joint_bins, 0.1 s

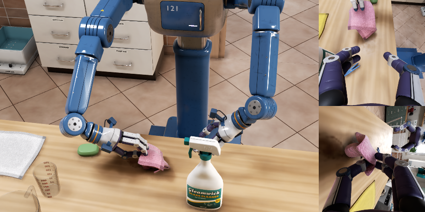R joints 97 3 41 57 -82 -121, 661 -57 87, -15 84 -52, 0 53 85, 6, tips 0 -10 144, 12 14 147, -12 12 146. L joints 122 9 80 48 -58 -41, 610 126 105, 0 -71 -71, -100 0 0, 54, tips 0 36 145, 12 -35 147, -12 -35 147. Torso joints 778. Camera 1586 227 1113, -73 -17 -66, -19 98 -5

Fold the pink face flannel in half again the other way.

128 129 131 127 129 125 1 128 128 128 128 128 128 128 128 128 128 128 128 128 128 128 110 128 128 128 128 128 128 128 128 128 128
